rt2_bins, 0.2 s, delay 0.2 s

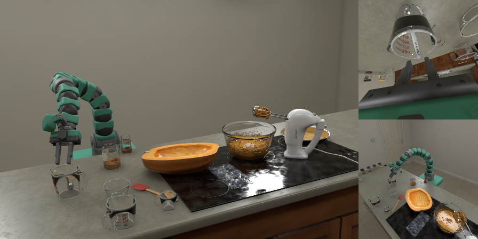R 606 -241 142, 62 -24 -75, 36 93 0, 33. Camera 1940 -243 627, -91 33 -27, 36 93 -6

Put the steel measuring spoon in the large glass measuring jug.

0 115 134 155 127 129 128 123
